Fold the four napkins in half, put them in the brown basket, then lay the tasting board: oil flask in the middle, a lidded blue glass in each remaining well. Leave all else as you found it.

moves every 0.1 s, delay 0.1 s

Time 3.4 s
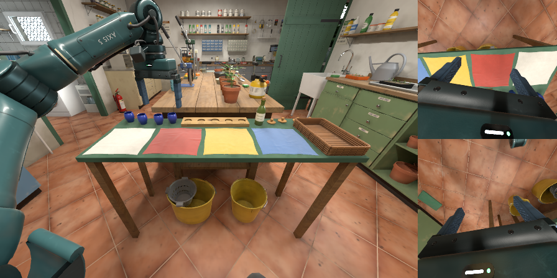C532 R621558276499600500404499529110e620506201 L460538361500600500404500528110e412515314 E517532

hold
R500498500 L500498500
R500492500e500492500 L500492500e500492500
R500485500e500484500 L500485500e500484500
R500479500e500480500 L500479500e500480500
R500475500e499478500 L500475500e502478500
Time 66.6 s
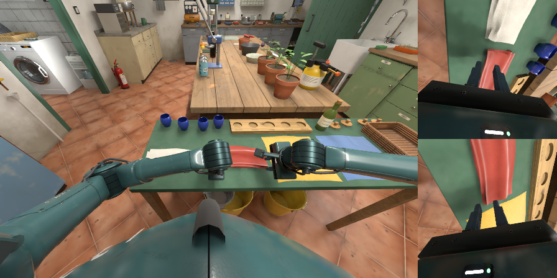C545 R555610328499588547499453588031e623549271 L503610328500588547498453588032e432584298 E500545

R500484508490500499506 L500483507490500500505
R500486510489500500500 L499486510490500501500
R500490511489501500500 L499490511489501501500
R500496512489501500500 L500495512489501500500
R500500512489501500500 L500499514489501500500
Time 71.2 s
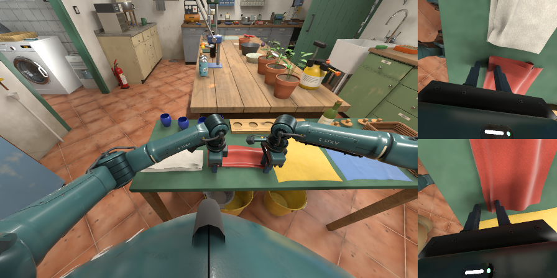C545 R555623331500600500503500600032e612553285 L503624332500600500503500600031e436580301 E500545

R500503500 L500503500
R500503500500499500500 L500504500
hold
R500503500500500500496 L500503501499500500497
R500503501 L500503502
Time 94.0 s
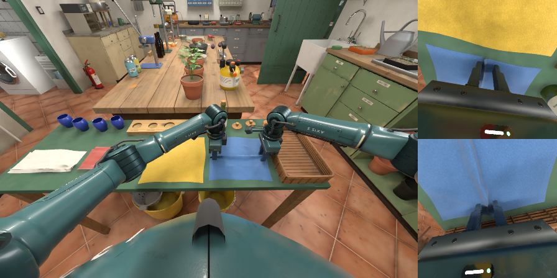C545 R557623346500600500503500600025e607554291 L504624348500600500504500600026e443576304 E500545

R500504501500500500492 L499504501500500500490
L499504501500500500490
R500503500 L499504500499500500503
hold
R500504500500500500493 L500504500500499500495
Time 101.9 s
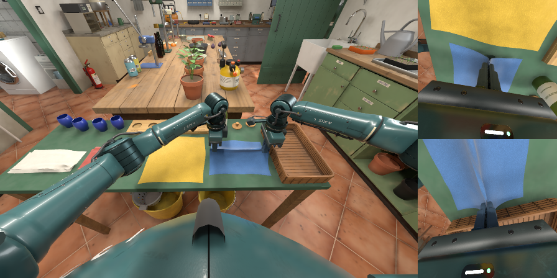C545 R557610346500600500503500600002e608549291 L503611348500600500503500600002e443570306 E500545

R500481503 L500481502
R500480505499499500500 L500481503500499500500
R500479507 L500479505
R500479510500499500500 L500479507500499500500
R499480512500498500500 L500479508500498500500
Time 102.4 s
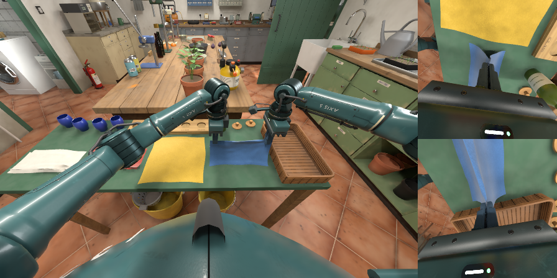C545 R557598349500600500502500600002e606545293 L504600350500600500502500600002e444564309 E500545

R499482514500498500500 L500482509
R500485515 L500485511500499500500
R500489515500499499500 L500489512500499500500
R500493515500499499500 L500493512500499500500
R499496516 L500496513
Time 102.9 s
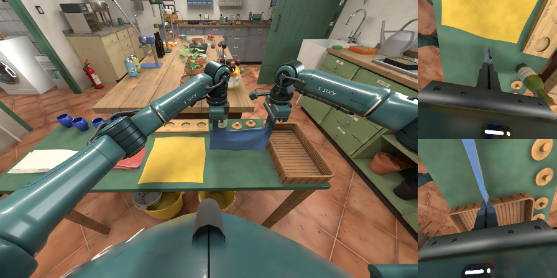C545 R556591356500600499499501600002e601541297 L504592355500600499499501600002e448557310 E500545

R500497517 L500498515
R500498518 L500498518
R500498518 L500498518
R500499518 L499498518
R500499517 L500499518
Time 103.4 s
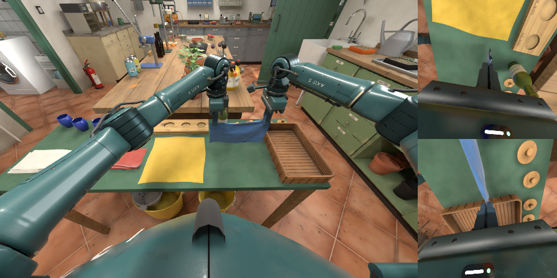C545 R556590366500600499499501600002e593540302 L503591364500600499499501600002e455550311 E500545

R499500514 L501500516
R500500511 L500500512
R500500508 L499500508
R500500505 L500499506
hold
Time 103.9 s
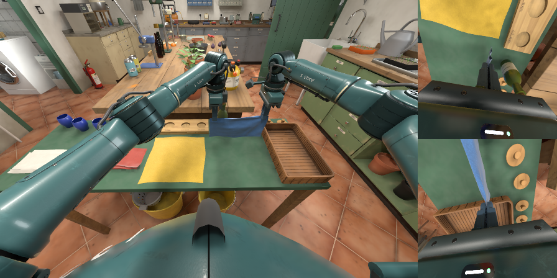C545 R556589372500600499499501600002e588540305 L503591371500600499499501600002e462544310 E500545

R500500501
hold
hold
hold
hold
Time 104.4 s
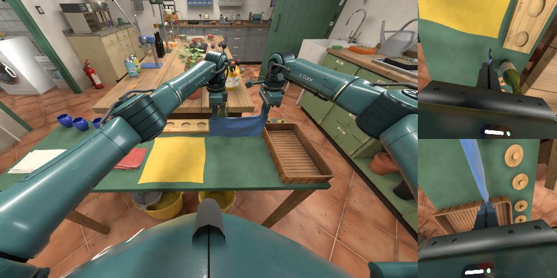C545 R556589373500600500499500600002e588540305 L503591372500600500499500600002e462544309 E500545

hold
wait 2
R500502499 L500502500
R500505498 L500505499
R499509497500499500500 L500508498500499500500
R499511495 L500510496
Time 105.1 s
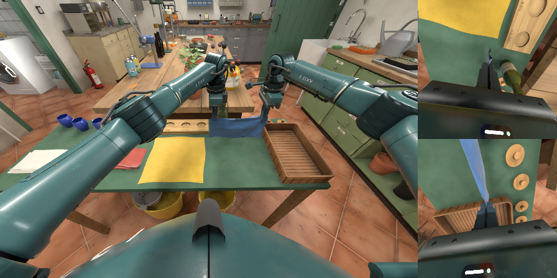C545 R556592372500600500498500600002e589541305 L503593371500600500498500600002e461546310 E500545

R500510492501500501500 L501510493501500500500
R501508490502500501500 L500509491
R500507488502500500500 L500508488501500500500
R500507486502500500500 L500506486502500499500
R500505486 L500505485502500499500
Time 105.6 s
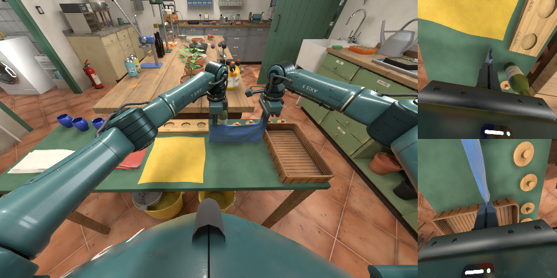C545 R556596366500600503499497600002e596544301 L504597366500600503499497600002e453554310 E500545

R500504485502500500500 L500504485501500500500
R500503485502500500500 L500504485501500500500
R501503485502500500500 L500503485502500500500
R500503486502500500500 L500503486502500500500e491513497
R500503486 L500503486502500500500
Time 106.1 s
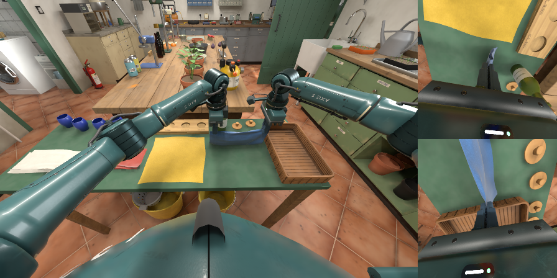C545 R556598358500600507499493600002e603545296 L504599357501600506499494600002e446561309 E500545

R500503486502500501500 L500504486502500500500
R500504486503500501500 L500504486503500500500
R500505486503500500500 L500504486503500500500
R500505486504500500500 L500506486504500500500
R501506487504500500500 L500506487504500501500
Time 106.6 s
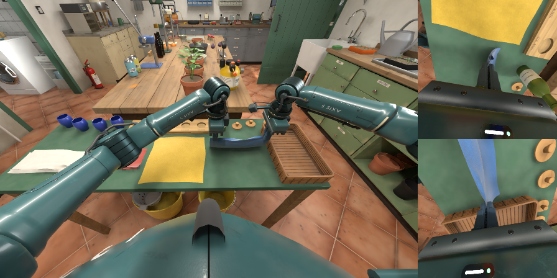C545 R556601350499599514499486599002e609546290 L504602349500599514498486599002e440567307 E500545

R501506487504500500500 L501507487504500501500
R500507488504500500500 L501507488504500500500
R500508488504500500500 L500507489504500500500
R500508488505500500500 L500508489504500500500
R500508489505500501500e508501490 L500509489505500500500
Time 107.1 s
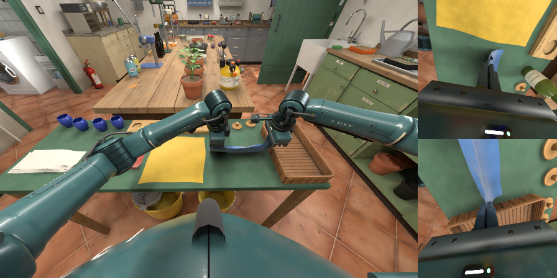C545 R556605343500598521499479598002e614548284 L504606343500598521499479598002e437572305 E500545

R500509490504500500500e508499491 L500510489505500500500
R500510490505499500500 L500511490505500500500
R500511490505500500500 L500511490505500500500
R500511490504500500500 L500511490504500500500
R500511491504500500500 L500511492504500500500
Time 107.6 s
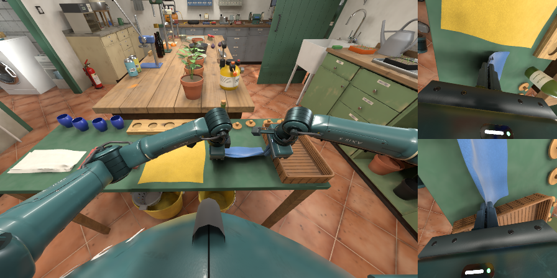C545 R556610338500595530498470595002e618549279 L504611337500595530499470595002e433577303 E500545

R500512492505500500500 L500511492505500500500
R500512492505500500500 L500511492505500500500
R500511492504500501500 L500512492504499500500
R500510494504500501500 L500511494504500500500
R500510494504500500500 L500510494504500500500
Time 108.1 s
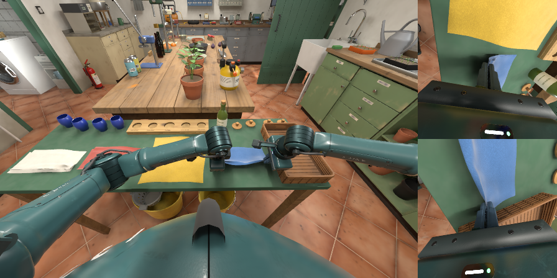C545 R556616334499593538499462593002e620552275 L504618333500593538499462593002e431581300 E500545

R500507496 L500508496
R500505497501500500500 L500505498501500500500
R500502499501500500500 L500502499501500500500
hold
hold
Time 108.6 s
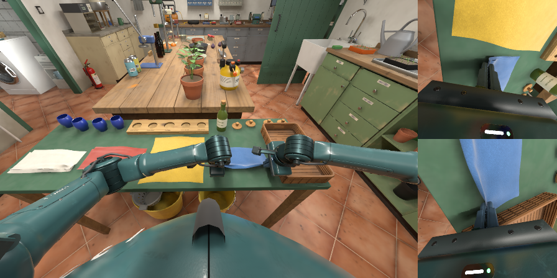C545 R556619332499591541499459591002e621553274 L504620332500591540498460591002e431582299 E500545

hold
R500500500500500500518 L500500500500500500518
hold
hold
hold
L500499500
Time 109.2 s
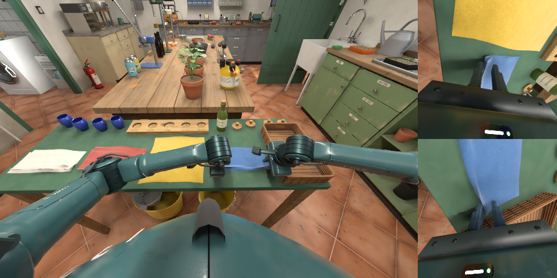C545 R556619332499591541499459591020e621553274 L504620332500591540498460591020e431582299 E500545

R500498499 L500498499
R500495497 L500495497
R501492495 L500492495
R501490494 L500490494
R500488494 L500488493
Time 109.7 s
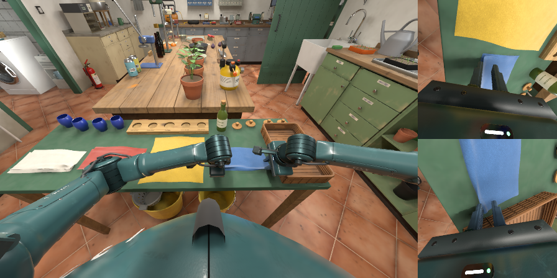C545 R556616331499591541499459591020e622551273 L504617330500591540498460591020e431582299 E500545

R500486494 L500486494
R500485494 L500485495e504499501
R499485496499500500505 L499485497499500501505
R498485500497500500500 L498485499497500501500
R494486503496500500507 L494485503496500500510
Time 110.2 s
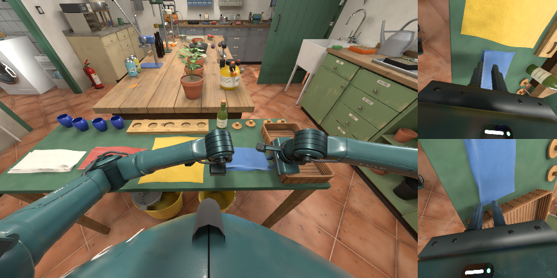C545 R556608328499592540499460592025e622549272 L504609328499592540499460592025e433580300 E500545

R490486507495500500500 L489485506495501500500
R485487510494500499507 L484487509494501500506
R482489511494500499500 L482490511494500500500
R480493510494500500500 L480493510494500500500
R479498509494500500500 L478497509494500500500
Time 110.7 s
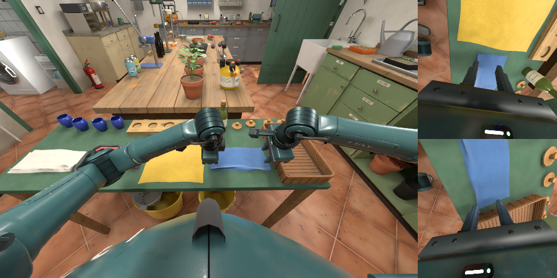C545 R549601332500595530498470595039e615547283 L496602332500595530499470595038e427577302 E500545

R476500508495500500500e478498524 L475500509495500501500
R470501509495500500500 L470501509495500500500
R466502509495500500500 L466501509495500500503
R462502509495500500500 L462502509495500500500
R460502508496500500500 L460503508496500500500
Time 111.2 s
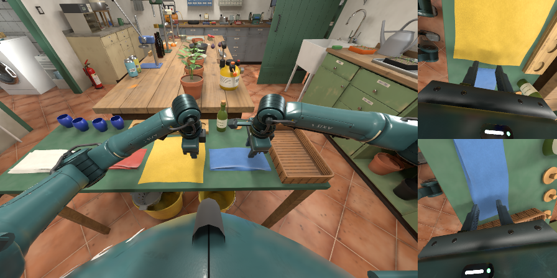C545 R533602337500598520498480598039e600548298 L480603337500598520499480598041e414575298 E500545

R458502508496500500500 L458503508496500500500
R458502508495500500500 L458502508495500500500
R458503508495500500500 L458502509495500500500e470485490
R460503507496500500500 L460503508495500500500e472484490
R462503507496500500500 L461503507495500500500e478489489
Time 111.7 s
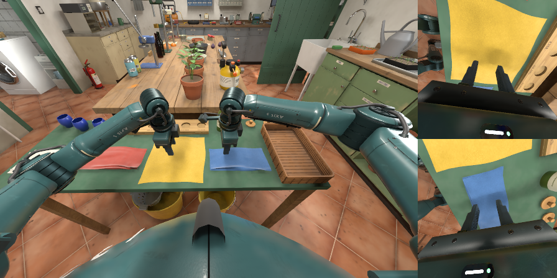C545 R510603342500599510498490599039e577549308 L457604341500599511499489599041e398570292 E500545

R465504506496500501500 L465504506495500500500
R470505505495500501500 L470505505496500500500
R476505504496500500500 L476505505496500501500
R482505503497500500500 L482505504496500501500
R487507503498500500500 L487506503497500500500
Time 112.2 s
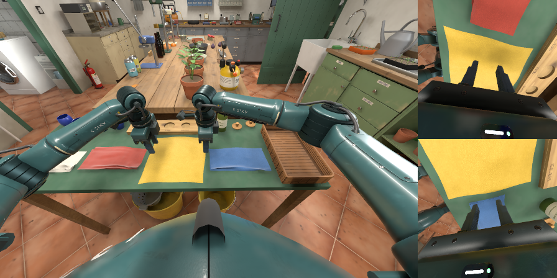C545 R493606345500600502499498600039e560551311 L440607344500600502500498600041e392568288 E500545

R491509503499500500500 L490509502
R493512502 L493512502
R494513501 L495514502
R496513501 L496513502
R498511501 L497511501
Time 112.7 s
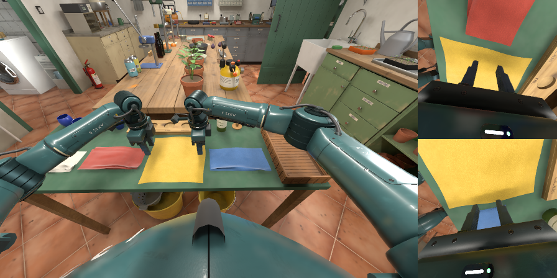C545 R489611346500600500499500600039e555554311 L436612345500600500500500600041e391569287 E500545

R499507501 L499508500
R499504500 L500505500
R500503500
hold
hold
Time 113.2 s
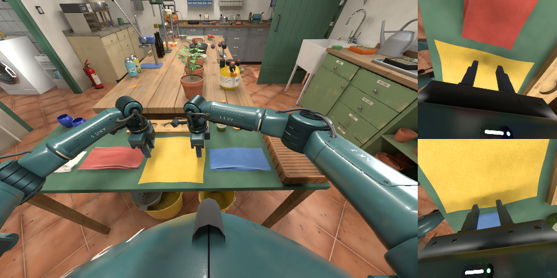C545 R488615346500600500499500600039e554555311 L435615346500600500500500600041e391570286 E500545

hold
R500503500 L500504500
R500507499 L501508500500499500500
R500511499 L501511499
R501511499 L501511499
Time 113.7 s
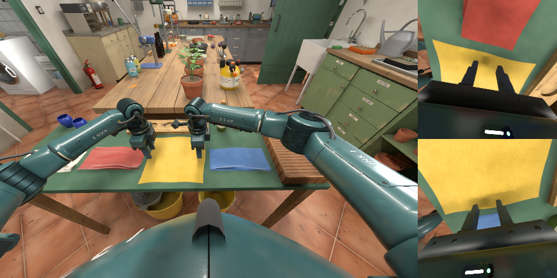C545 R488618346500600500499500600039e554556310 L435618345500600500499500600041e391571286 E500545

R501510499 L500510500
R500508500 L500508500
R500505500 L500505500
hold
hold
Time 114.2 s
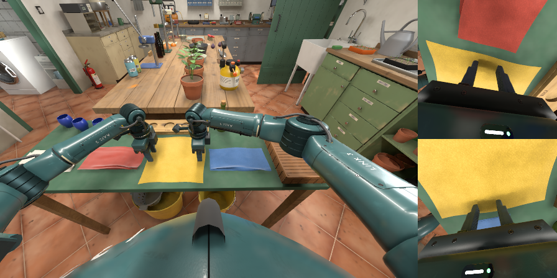C545 R488621346500600500499500600039e554558310 L435622345500600500499500600041e391572285 E500545

hold
R500501500 L500500500
R500502500 L500502500
R500503500 L500503500
R500503500 L500504500
R500503500 L500504500
R500503500 L500503500
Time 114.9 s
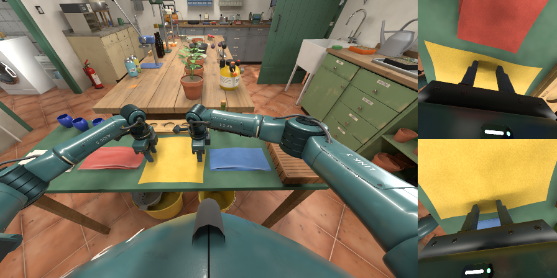C545 R488622346500600500499500600039e554559310 L435623345500600500499500600041e391573285 E500545

R500504500 L500503500
R500504500 L500503500
R500503500 L500504500
R500504500 L500504500500500500497
L500505500500500500509
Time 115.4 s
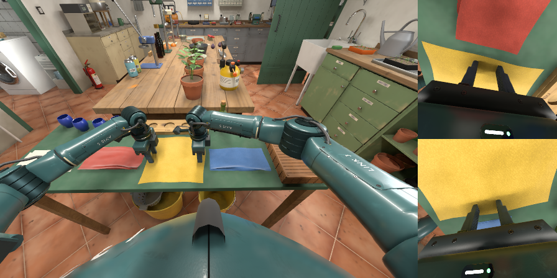C545 R488623346500600500499500600039e553559310 L435624346500600500499500600041e392573285 E500545

L500504500
hold
R500503500
R500503500500500500492 L500504500500500500490
L500504500500500500490
L500503500500500499490
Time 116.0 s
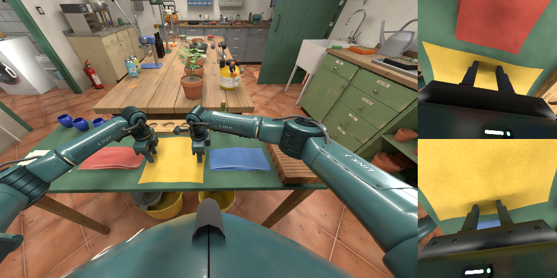C545 R488623346500600500499500600032e553559310 L435624346499600500499500600035e392573285 E500545

hold
R500504501500500500493 L500504500500500500495
hold
R500503500
hold
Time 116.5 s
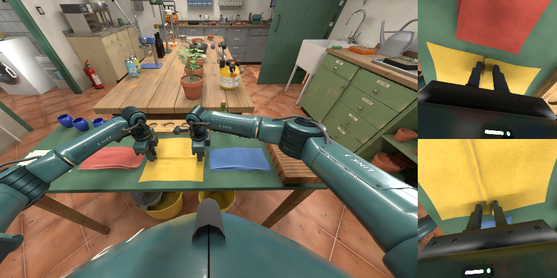C545 R488623346500600500499500600025e553559310 L435624346500600500499500600025e392573285 E500545

R500504501500500500492 L500504500500500500490
L500503500500500500490
L500504500500500499503
R500503500 L500504501
R500503500500500500493 L500504500500500500492
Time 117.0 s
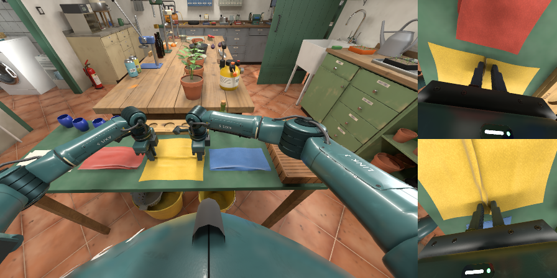C545 R488623346500600500499500600017e553559310 L435624346500600500499500600020e391573285 E500545

L500504499500500500490
hold
R500504501 L500504501500500500503
R500504501500500500495 L500503501500500500495
R500504501500500500494 L500504500499500500494
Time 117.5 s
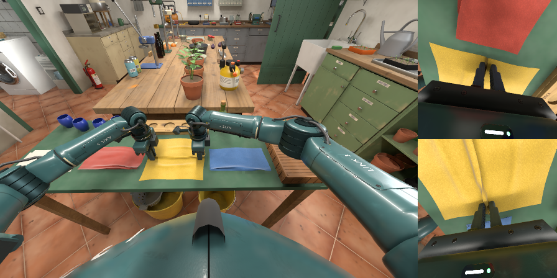C545 R488623346500600500499500600005e553559310 L435624346500600500499500600012e391573285 E500545

L500504500500500500494
R501503501
hold
R501504501
hold
L499503502
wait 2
L499504501
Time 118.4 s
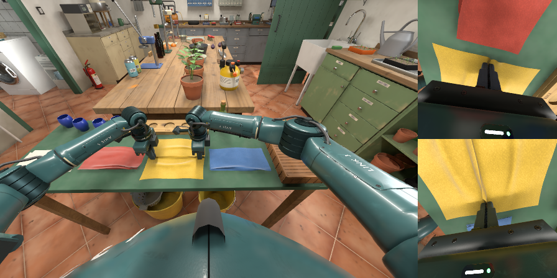C545 R488623346500600500499500600003e553559310 L435624345500600500499500600002e391573285 E500545

R501503501
hold
R501504501
hold
hold
hold
hold
R501503501
hold
R501504501
hold
hold
hold
hold
hold
R501503501
hold
R501504501
hold
hold
hold
hold
hold
hold
hold
R501503501
hold
R501504501
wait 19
R501502501 L499502501
R501500501 L499500501
R501496501 L499496501
R501491501 L500492501
R500487501 L500487501
R500485500 L500485501
